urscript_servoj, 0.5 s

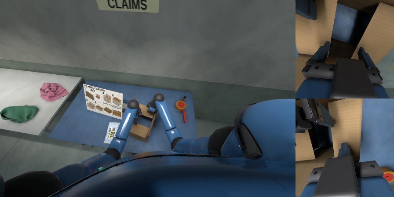R joints -7 4 100 16 -96 -54, 479 -107 199, 9 28 -96, 90 -44 -5, 0. L joints -29 10 92 2 -101 -87, 443 3 187, 0 -3 -100, -89 46 -2, 93. Torso joints 826. Base. Head -12 56. Camera 99 -15 980, 55 -12 -83, -21 -98 0
servoj([-0.1217, 0.0761, 1.7379, 0.2731, -1.6809, -0.9360]) # right
rq_move(255) # right
servoj([-0.5141, 0.1719, 1.6113, 0.0285, -1.7650, -1.5243]) # left
rq_move(3) # left
set_torso([0.826])
set_base([0.000, 0.000, 0.0000])
set_head([-0.2092, 0.9787])

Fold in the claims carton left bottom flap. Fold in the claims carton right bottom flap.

servoj([-0.1223, 0.0813, 1.7204, 0.2756, -1.6769, -0.9455]) # right
servoj([-0.5144, 0.1686, 1.5987, 0.0271, -1.7447, -1.5079]) # left
rq_move(4) # left
set_base([0.000, 0.000, 0.0001])
